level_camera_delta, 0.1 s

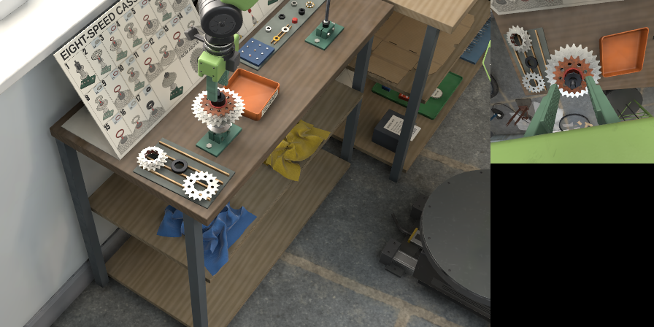R -52 1259 1236, -4 100 2, 42 0 91, 46. Base. Camera 1427, 1 78 63, 100 -1 0

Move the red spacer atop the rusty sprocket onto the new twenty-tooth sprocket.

R501530500500500500500 B500500500
